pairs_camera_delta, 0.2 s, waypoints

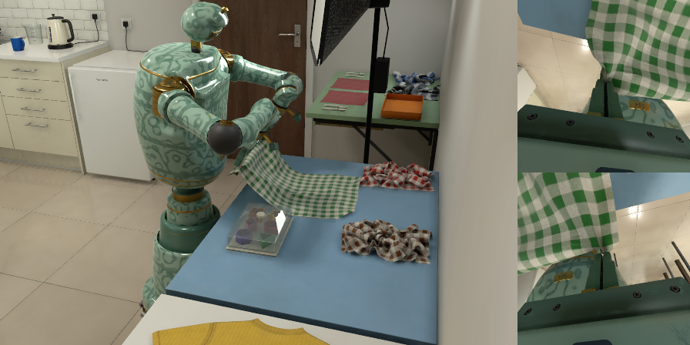R -70 -36 1704, -43 74 52, -31 42 -85, 1. L 14 -139 1925, -41 75 51, -32 41 -86, 2. Base. Camera 1638, -2 -90 -43

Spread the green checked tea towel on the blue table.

R: position x=+4 y=-22 z=-12 rotation rx=-0.2 ry=-0.9 rz=+0.7 grip=-1 | L: position x=+4 y=-22 z=-11 rotation rx=+0.4 ry=-0.4 rz=+0.9 grip=-2 | base forward=+0 left=+0 turn_left=+0.0
